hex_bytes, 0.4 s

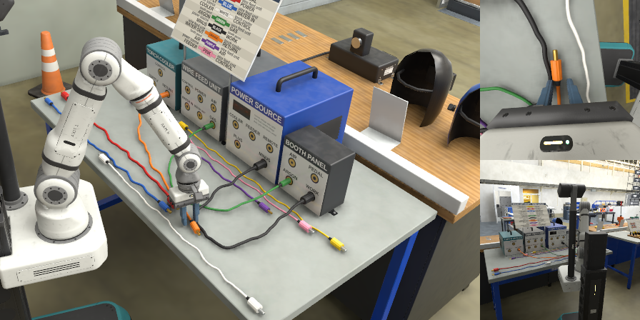R -69 1142 1254, 5 100 -6, -89 2 -46, 27. Base. Camera 1162, 4 59 81, 100 -7 0

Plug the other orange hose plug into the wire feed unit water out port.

97580181F805826809BD0800800800
